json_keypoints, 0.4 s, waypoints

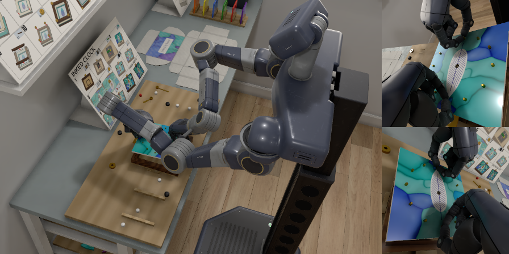R 382 0 105, 0 0 -100, 90 -43 0, 0, tips 18 38 106, 19 53 109, 6 45 63, -10 43 56, -22 42 51. L 518 10 104, 0 0 -100, 71 70 0, 0, tips 17 -38 107, 19 -52 109, 7 -45 63, -10 -43 56, -22 -42 51. Base. Camera 95 982 1330, 16 -65 -74, -95 -30 6
{"right": {"points": [382.3, 0.0, 225.4, 373.3, 4.3, 105.4, 391.4, -4.2, 105.4], "thumb": [17.9, 38.4, 106.1], "index": [18.7, 52.9, 108.9], "middle": [6.3, 44.8, 62.7], "ring": [-9.7, 43.0, 55.7], "little": [-22.0, 42.0, 50.5]}, "left": {"points": [518.3, 9.7, 224.4, 525.0, 16.6, 104.3, 510.8, 2.5, 104.4], "thumb": [17.3, -37.5, 106.9], "index": [18.9, -52.3, 108.6], "middle": [6.8, -44.8, 62.8], "ring": [-10.0, -43.3, 55.7], "little": [-21.8, -41.7, 50.8]}, "base": [0.0, 0.0, 0.000]}

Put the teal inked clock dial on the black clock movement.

{"right": {"points": [375.7, -6.7, 221.7, 366.5, -2.2, 101.7, 383.9, -12.1, 101.7], "thumb": [19.4, 50.5, 98.0], "index": [21.1, 40.0, 100.0], "middle": [6.3, 44.6, 62.4], "ring": [-9.8, 43.2, 55.6], "little": [-21.4, 41.5, 50.4]}, "left": {"points": [513.0, -7.8, 221.3, 520.0, -2.3, 101.2, 504.7, -15.2, 101.4], "thumb": [19.5, -52.4, 96.9], "index": [21.9, -39.2, 99.5], "middle": [6.8, -44.6, 62.9], "ring": [-10.1, -43.5, 55.6], "little": [-21.3, -41.5, 51.2]}}
